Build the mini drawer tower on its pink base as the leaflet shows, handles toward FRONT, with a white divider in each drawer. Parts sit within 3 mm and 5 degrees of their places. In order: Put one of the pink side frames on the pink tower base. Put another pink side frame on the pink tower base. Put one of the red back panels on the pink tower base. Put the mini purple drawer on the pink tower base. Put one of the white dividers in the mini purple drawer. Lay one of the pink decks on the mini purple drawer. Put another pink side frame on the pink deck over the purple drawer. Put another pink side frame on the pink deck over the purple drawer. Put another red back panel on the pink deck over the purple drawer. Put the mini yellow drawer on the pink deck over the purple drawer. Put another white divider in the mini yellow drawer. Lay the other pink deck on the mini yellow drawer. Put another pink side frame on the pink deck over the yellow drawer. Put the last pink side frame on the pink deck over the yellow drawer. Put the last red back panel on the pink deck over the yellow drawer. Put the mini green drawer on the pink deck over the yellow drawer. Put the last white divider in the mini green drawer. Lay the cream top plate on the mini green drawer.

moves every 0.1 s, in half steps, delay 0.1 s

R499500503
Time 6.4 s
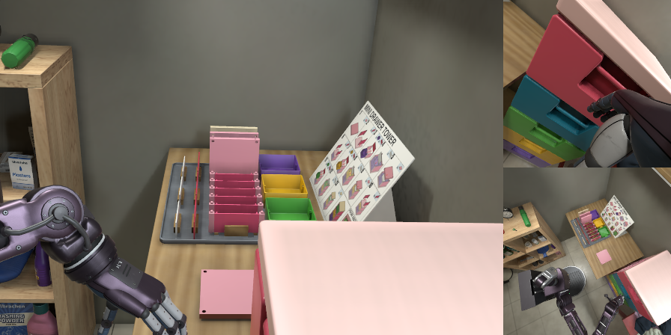C524 R469625390500600500600500492081t513490603i518589604m503590605r489590602l476588586e390588354

hold
Ri501500500r500491501l500498501
Rm501500500r500464495l502480506
Ri502500500m502500500r502446473l505455497
Rr502455456l506448474
Rl504465460
Rr501496480
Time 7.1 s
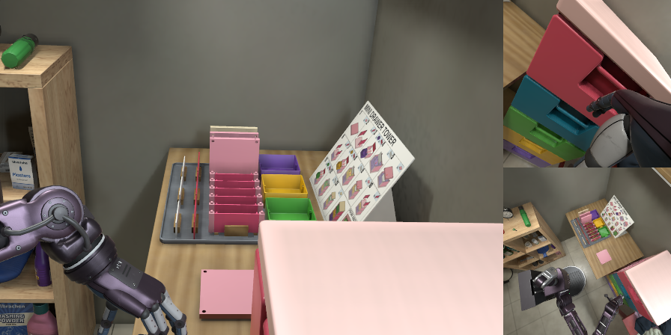C524 R469625390500600500600500492081t513490603i519589604m505590605r491537579l480545584e390588354

Rl500499486
R501498502t500501500i500499500m500499500r500501495l500501495
R501480502t500512501i500485501m500488500
R499452503
R499432503t500514501i500487500m500488500
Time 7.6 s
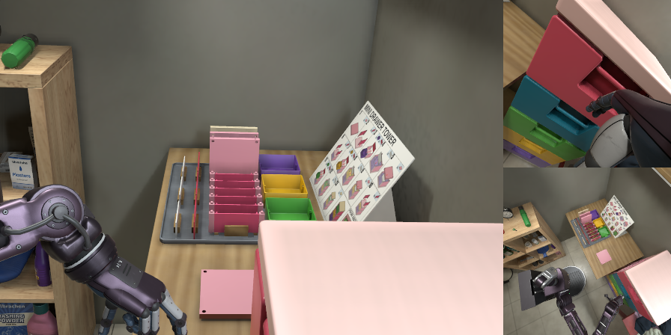C524 R469624390500600500600500492081t513492604i520585605m505587605r492534556l482533551e390588354

R499426503t500512500i500489500m500488500
R499446503t500513500i500488500m500488500
R499474503t500513500i500488500m500488500
Rt500512500i500488500m500488500
R501498502t500510500i500495500m500488500
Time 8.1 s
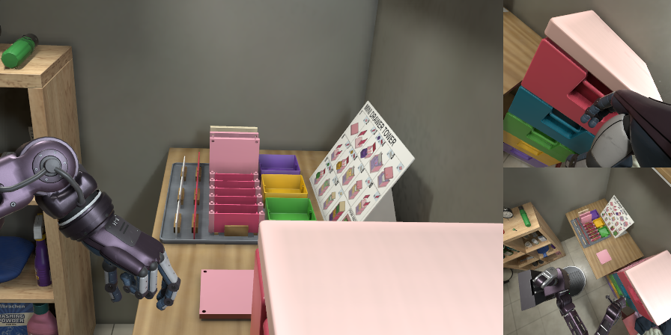C524 R469610390500600500600500492040t513513605i520564605m505567605r492534555l482533550e391583355

Rt500508500i500495500m500495500
Rt500503500i500497500m500495500
Ri500498500m500498500
R499494503t501509497i499494498m500493498r500500499l500500499
R499484503t500503499i500498499m500498499r500499500l501500500e496482500
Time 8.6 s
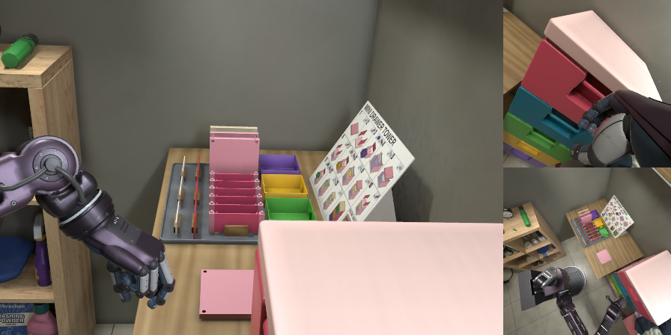C524 R469610390500600500600500492021t513523605i520555605m505556606r492534555l482533550e391583355

R499470503t501510497i500495499m500495498r500500499l501500499e496466500
R499456503t500498501i501502501m500501501r500500501l500500501e497458499
R499448503t499496501m500502501e500456500
R499448503t499494502e500454500
R499450503e500454500
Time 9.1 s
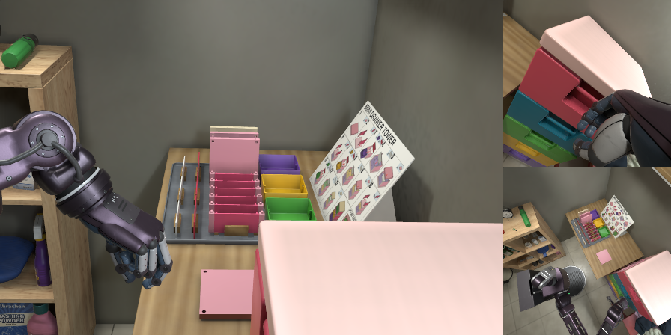C524 R469601390500600500600500492013t513527603i520553605m505553605r492534556l482533550e391575355

R501454502e499454498
R501452502e500454500
R499452503e498456501
R499460503e497464499
R499462503e499464498
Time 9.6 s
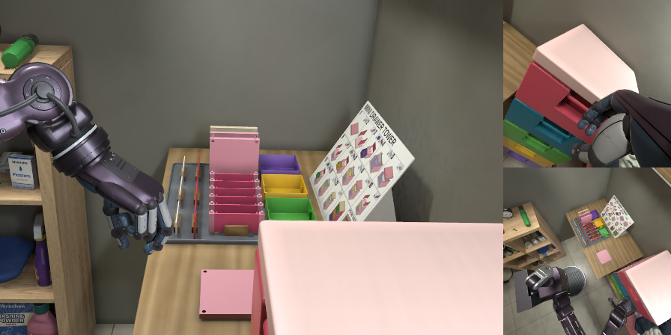C524 R469589390500600500600500492018t512524605i520554605m505554605r492534556l482533550e391563356

R499458503e499458498
R499454503e497454499
R499454503e497456499
R499454503e499458498
R501460502e497458499
